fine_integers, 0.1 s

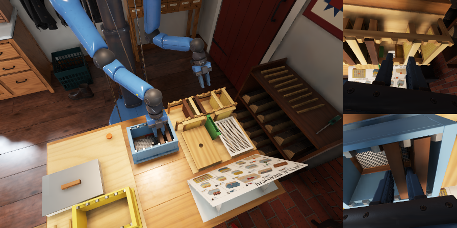R 618 38 134, 26 0 -97, 3 100 1, 27. L 433 389 177, 54 13 -83, 2 99 16, 28. Base. Camera 1011 -79 921, -51 23 -83, 36 93 4
61758,3753,13447,522,28826,78,2720,43303,38857,17659,822,25638,2058,2820,0,0,0

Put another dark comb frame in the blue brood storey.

61564,3674,15813,517,28793,84,2720,44649,36705,18361,661,26143,1732,2820,0,2,-1
